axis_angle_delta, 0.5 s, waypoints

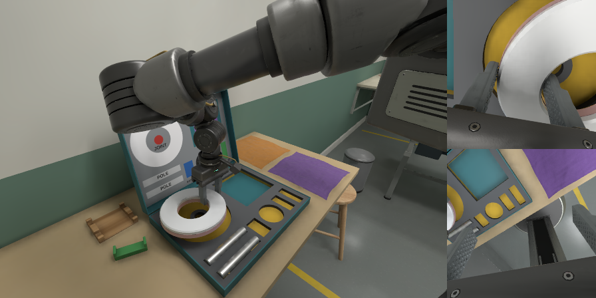R 455 36 460, 0 0 -100, 0 -100 0, 110. L 416 363 85, 0 0 -100, -36 93 0, 52. Base. Camera -101 573 546, 80 -39 -47, -43 -90 2

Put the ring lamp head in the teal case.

right position: 0.0 0.0 0.0
left position: 1.2 -2.3 -2.8; rotation: -0.67 -0.40 -0.63 0.2; gripper: 4.6
